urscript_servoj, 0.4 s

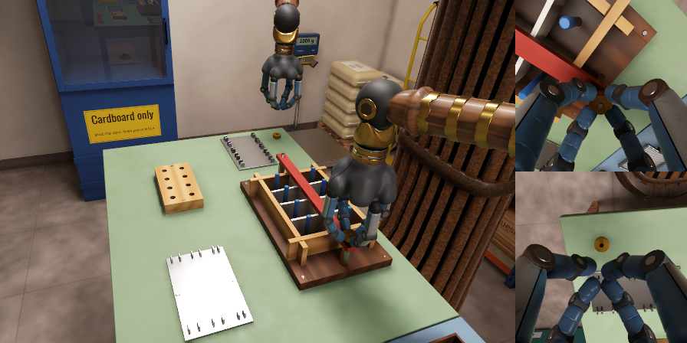R joints 84 91 -142 140 46 -58 27, 311 -382 973, 0 0 -100, 76 65 0, 15, tips 0 -21 173, 14 0 171, 0 14 171, -14 0 171. L joints 70 69 -125 130 51 -80 63, 419 243 960, 0 0 -100, -99 13 0, 21, tips 0 20 179, 21 0 179, 0 -21 178, -20 0 178. Torso joints 544. Base. Camera 829 722 1475, -32 -78 -53, -94 35 5
servoj([1.4629, 1.5862, -2.4746, 2.4348, 0.8084, -1.0199, 0.4789]) # right
rq_move(235) # right
set_thumb([0.000, -0.021, 0.173]) # right
set_index([0.014, 0.000, 0.171]) # right
set_middle([0.000, 0.014, 0.171]) # right
set_ring([-0.014, 0.000, 0.171]) # right
servoj([1.2199, 1.2007, -2.1732, 2.2756, 0.8947, -1.4018, 1.1038]) # left
rq_move(227) # left
set_thumb([0.000, 0.020, 0.179]) # left
set_index([0.021, 0.000, 0.179]) # left
set_middle([0.000, -0.021, 0.178]) # left
set_ring([-0.020, 0.000, 0.178]) # left
set_torso([0.544])
set_base([0.000, 0.000, 0.0000])

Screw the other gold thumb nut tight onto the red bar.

servoj([1.4710, 1.4651, -2.5341, 2.3218, 0.7271, -1.0160, 0.4491]) # right
rq_move(201) # right
set_thumb([0.000, -0.031, 0.179]) # right
set_index([0.030, 0.000, 0.178]) # right
set_middle([0.000, 0.030, 0.179]) # right
set_ring([-0.030, 0.000, 0.178]) # right
servoj([1.2206, 1.2022, -2.1726, 2.2795, 0.8959, -1.4049, 1.1059]) # left
rq_move(246) # left
set_thumb([0.000, 0.002, 0.169]) # left
set_index([-0.004, 0.001, 0.164]) # left
set_middle([0.000, 0.005, 0.162]) # left
set_ring([0.003, 0.001, 0.165]) # left
set_base([0.000, 0.000, 0.0002])
